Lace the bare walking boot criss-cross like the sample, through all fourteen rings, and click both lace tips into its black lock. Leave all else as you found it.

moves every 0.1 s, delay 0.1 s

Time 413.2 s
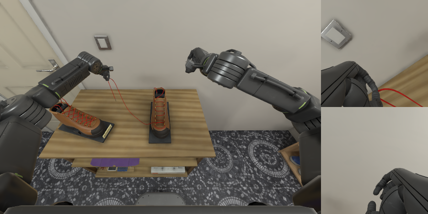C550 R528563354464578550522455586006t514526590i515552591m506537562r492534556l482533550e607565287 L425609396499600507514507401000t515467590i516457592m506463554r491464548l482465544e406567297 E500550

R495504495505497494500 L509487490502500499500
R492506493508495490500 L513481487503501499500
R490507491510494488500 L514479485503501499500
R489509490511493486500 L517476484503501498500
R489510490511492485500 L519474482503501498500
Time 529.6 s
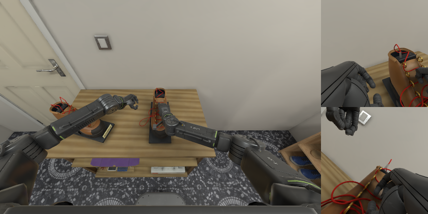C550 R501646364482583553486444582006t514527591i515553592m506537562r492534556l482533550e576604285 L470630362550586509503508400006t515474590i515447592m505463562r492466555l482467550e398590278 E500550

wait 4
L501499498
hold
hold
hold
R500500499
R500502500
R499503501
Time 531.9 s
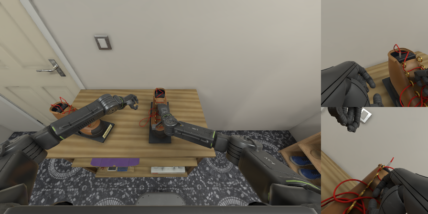C550 R500648365483583553486445582000t514530591i515548592m506537562r492534556l482533550e574605285 L470630362550586509503508400006t515474590i515447592m505463562r492466555l482467550e398590278 E500550

Rt500503500i501494499
Rt500504500i501495498
Rt500505500i501495498
Rt500505499
Rt500503498i500496497r500500499
Rt501505496i501493495m500500497r500500497l500500498
hold
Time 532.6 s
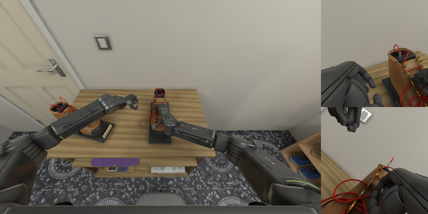C550 R500648365483583553486445582000t515533592i516544593m506537562r492534556l482533550e574605285 L470630362550586509503508400006t515474590i515447592m505463562r492466555l482467550e398590278 E500550

Rr500500497l500500498
Rm500500497r500500498l500500498
Rr500500498
Rm500500497r500500498l501500498
Rm500500497r500500498
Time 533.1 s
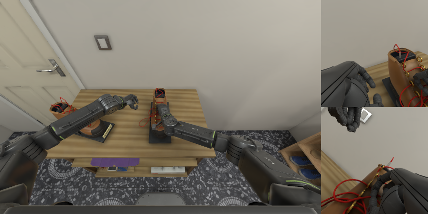C550 R500648365483583553486445582000t515533590i518542592m506537558r492533552l482533547e574605285 L470630362550586509503508400006t515474590i515447592m505463562r492466555l482467550e398590278 E500550

Rl500501498
R501498499500500502500m500501498r499501498
R501496498500500505500e503498501
R502493498500500509500l500501499
R502491498500500512500r500501499
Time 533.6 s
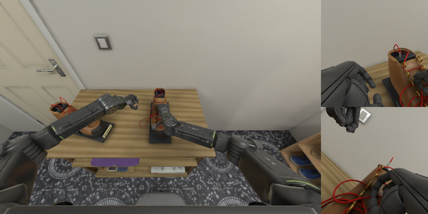C550 R500647365481583553488445582000t515533590i518542592m506538554r492534549l482534544e575605285 L470630362550586509503508400006t515474590i515447592m505463562r492466555l482467550e398590278 E500550

R503491498500500515500
R504492498500499517500r500501499
R504493498500499518500
R504493499500500518500
R504494499500500516500
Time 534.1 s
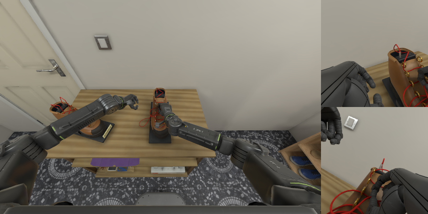C550 R501644365462576552500443582000t515533590i518542592m506538554r492535548l482535544e579607281 L470630362550586509503508400006t515474590i515447592m505463562r492466555l482467550e398590278 E500550

R503495499501500512500
R502497499501500507500
hold
hold
hold
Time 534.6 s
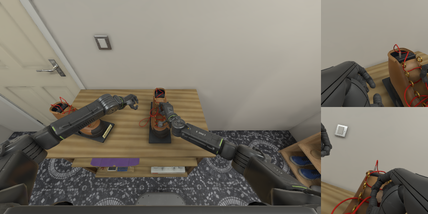C550 R501642365450569553509444582000t515533590i518542592m506538554r492535548l482535544e579609277 L470630362550586509503508400006t515474590i515447592m505463562r492466555l482467550e398590278 E500550

R501499499
Re500497503 L504494502500498502500
L509486508499496505500
L515476516498493509500e519493526
L521469522498490513500e529489536
L527466526498489515500
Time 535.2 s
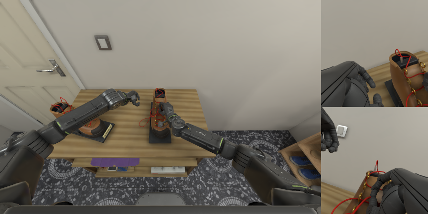C550 R501642365450569553509444582000t515533590i518542592m506538554r492535548l482535544e580609278 L473625366543590510508507401006t515474590i515447592m505463562r492466555l482467550e401589283 E500550

L532468527497488516500
L539477524497487516500
L546487520497487517500e566481540
L550498516498488516500e568475535
L548507513498490514500e567472529
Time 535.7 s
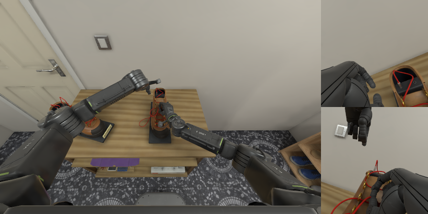C550 R501642364450569553510444582000t515533590i518542592m506538554r492535548l482535544e580609277 L488615377518598511525506403006t515474590i515447592m505463562r492466555l482467550e423583300 E500550

L538513510499492511500e557476519
L526516507500494508500e543484510
L514517504e529491506
L506517502e516496502
L501515501500500500500e508500500
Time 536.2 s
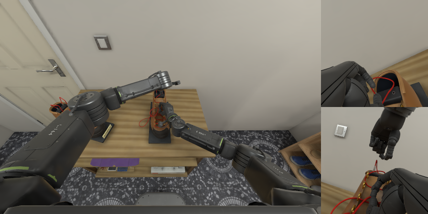C550 R501642364450569553510444582000t515533590i518542592m506538554r492535548l482535544e579609277 L501622381503599511534509406006t515474590i515447592m505463562r492466555l482467550e445574308 E500550

L499510500
L499506499
hold
hold
hold
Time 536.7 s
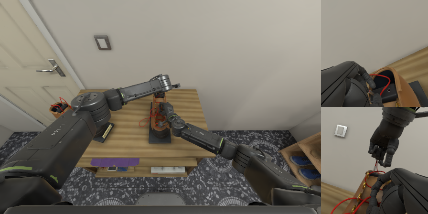C550 R501642364450569553510444582000t515533590i518542592m506538554r492535548l482535544e579609277 L502626381504599511534509406006t515474590i515447592m505463562r492466555l482467550e447574308 E500550

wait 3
L499499499
hold
hold
L499503499
L499506499
L499510500
L499511500
L499509500
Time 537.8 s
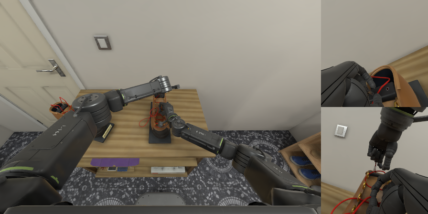C550 R501642364450569553510444582000t515533590i518542592m506538554r492535548l482535544e579609277 L501629382504599511534509406006t515474590i515447592m505463562r492466555l482467550e448575308 E500550

L499506500
L500503499
hold
Lm500500501
hold
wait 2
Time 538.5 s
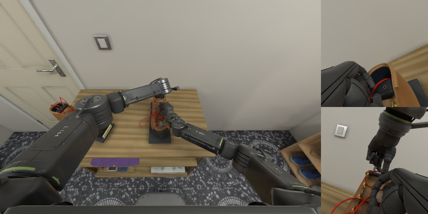C550 R501642364450569553510444582000t515533590i518542592m506538554r492535548l482535544e579609277 L501631382503599511534509406006t515474590i515447592m505464562r492466555l482467550e449576308 E500550

Rt500507496i499493495 Lt500496500i501505500
Rt501510495i500490493
Li501505500
Rm500500499r500501499l500500499 Lt499497500i500505500
Li500505500
Lt500497500i501505499
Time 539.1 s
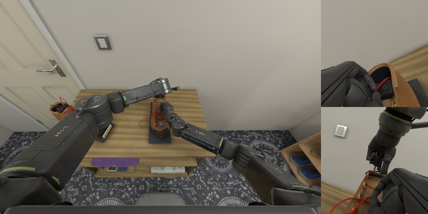C550 R501642364450569553510444582000t513534590i516541591m506538553r492536547l482535543e579609277 L501631382503599511534509406000t514469590i516454592m505464562r492466555l482467550e449576308 E500550

Lt500497500i501505499
Lt500496500i500505499
Lt500496500i500505498
Lt500499499i500501498
Lt501495497i501506496m500500499r500500499l500500499
Lt501491495i502509494m500500497r500500497l500500498
Lt502489494i503512492l501500498
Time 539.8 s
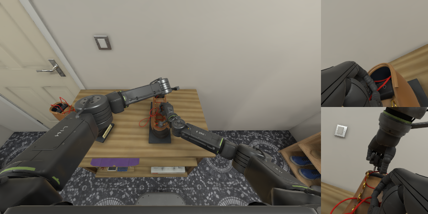C550 R501642364450569553510444582000t513534590i516541591m506538553r492536547l482535543e579609277 L501631382503599511534509406000t514467591i516456592m505463562r492466555l482467550e449576308 E500550

Lm500500497l501500498
Lm500500497r500500498l501499498
Li502510493r500500498
Lm500500497r500500498l500500498
Lr500500498l500500498
Lm500500498r500500498
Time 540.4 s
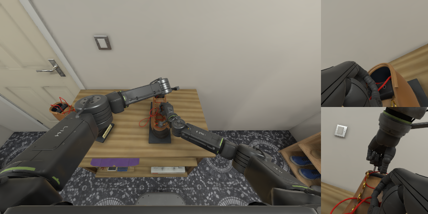C550 R501642364450569553510444582000t513534590i516541591m506538553r492536547l482535543e579609277 L501631382503599511534509406000t515466590i517459591m505463557r492466551l482466546e449576307 E500550

Lm500500498r500500498l500500498
Lm500500498r500499498
Lm500500498l500499499
Lt502490494m500500498l500499499
Lm500500498r499499499
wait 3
L499496498501500499500
L499494498502500498500
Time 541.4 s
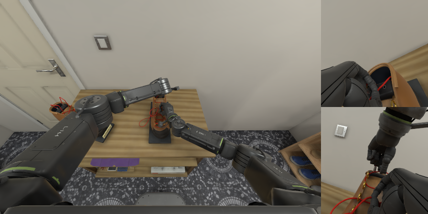C550 R501642364450569553510444582000t513534590i516541591m506538553r492536547l482535543e579609277 L501631382504599511534509406000t514466590i517459591m505462553r491464547l482465543e449576307 E500550

L498490498503499497500
L498488498504499497500
L498487499504500496500
L499488499505500496500
L499488500505499495500
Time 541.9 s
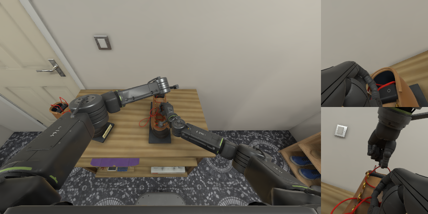C550 R501642364450569553510444582000t513534590i516541591m506538553r492536547l482535543e579609277 L501627382508598516535512407000t514466590i517459591m505462553r491464547l482465543e445576308 E500550

L501487500506499494500
L503487502508499493500
L505487503510499492500e495500500
L506488504511498491500e496501499
L506489504510498491500
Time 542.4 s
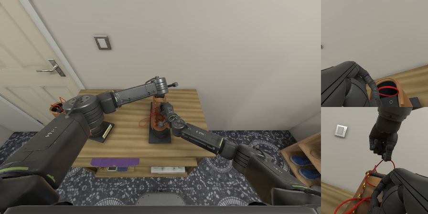C550 R501642364450569553510444582000t513534590i516541591m506538553r492536547l482535543e579609277 L503621383518595527538519409000t514466590i517459591m505462553r491464547l482465543e441576307 E500550

L505491503508499493500
L503494502506499495500
hold
L500498499
hold
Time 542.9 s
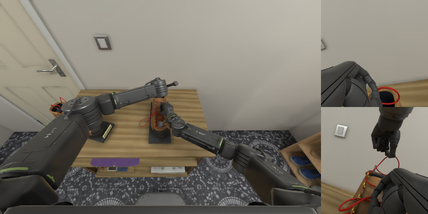C550 R501642364450569553510444582000t513534590i516541591m506538553r492536547l482535543e579609277 L505618385525590537542524412000t514466590i517459591m505462553r491464547l482465543e440577307 E500550

hold
L502496500502500499500
R499499500 L504493502503499498500
R499499501 L506489504504498497500
L507487506505498497500
R500500501 L507486506506498497500
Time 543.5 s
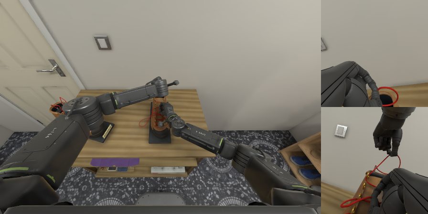C550 R501642365450569553510444582000t513534590i516541591m506538553r492536547l482535543e579609277 L506616386527588539543526413000t514466590i517459591m505462553r491464547l482465543e441577307 E500550

L508486506507498496500
R499499500 L508486505507498496500
R499499500 L507487505506498496500
L505489504505498497500
L504492503
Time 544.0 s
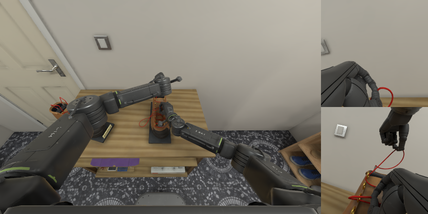C550 R501642365450569553510444582000t513534590i516541591m506538553r492536547l482535543e578609278 L510610390530582548547531418000t514466590i517459591m505462553r491464547l482465543e444577307 E500550

L502495501502499499500
hold
hold
L499500498
hold
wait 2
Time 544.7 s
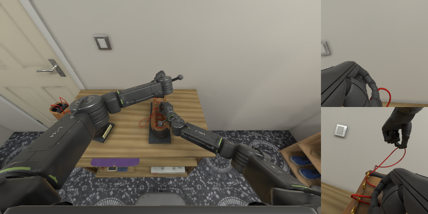C550 R501642366450569553510444582000t513534590i516541591m506538553r492536547l482535543e578609278 L511608391531580551549533419000t514466590i517459591m505462553r491464547l482465543e445576307 E500550

L500498499
L501496500501500500500
L503494501502500499500
R499500500 L504493502502499499500
R499501500500500496500 L504493502502499499500
R498503500500500491500 L503493502502499499500e506495502
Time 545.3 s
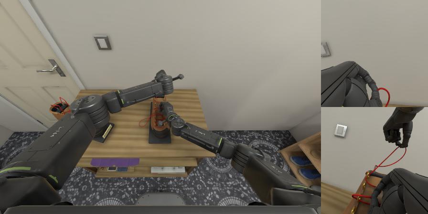C550 R501642366450569553510444582000t513534590i516541591m506538553r492536547l482535543e578609278 L512607392531579552550534420000t514466590i517459591m505462553r491464547l482465543e446576308 E500550

R498505500500500486500 L502494501502499499500
R497506500500501483500 L501495501
R497506500500501482500 L500497500501500499500
R497506500500500482500 L500498499
R497505499500500486500
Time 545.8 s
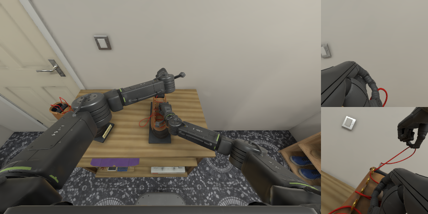C550 R500645366465577553499443582000t513534590i516541591m506538553r492536547l482535543e576607282 L513605393532578555551535421000t514466590i517459591m505462553r491464547l482465543e448575308 E500550

R498503499500500490500e495494509
hold
hold
hold
R499500498 L500498499
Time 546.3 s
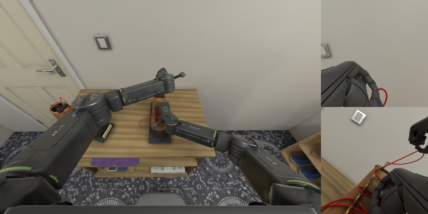C550 R500647366476581553491444582000t513534590i516541591m506538553r492536547l482535543e575604285 L513605393532577555551535421000t514466590i517459591m505462553r491464547l482465543e448575308 E500550

R498501498 L501497500
L502495501501499501500
R498501499 L502495501
L502496500
L501497500501500500500
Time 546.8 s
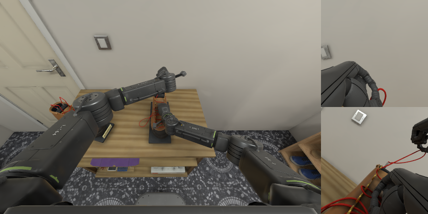C550 R500647366476581553491444582000t513534590i516541591m506538553r492536547l482535543e574605285 L514603393531577556551536422000t514466590i517459591m505462553r491464547l482465543e449574308 E500550

R500500498t502506497i501493495
Rt502504498i501496497
R500500499
L500499498
hold
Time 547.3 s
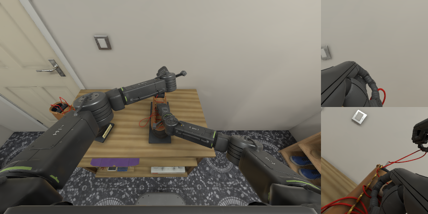C550 R500647366476581553491444582000t514534590i518541591m506538553r492536547l482535543e574605285 L514603394531577556551536422000t514466590i517459591m505462553r491464547l482465543e449574308 E500550

hold
Rt501501499i499499498m500499502r500500501l500500501
Rt501496501i498505500m500500505r500498505l500499503
Rt501492501i498510500m500499508l501498505
Rt501492501i498511501r500499504l501499506
Rm500500504r500500503
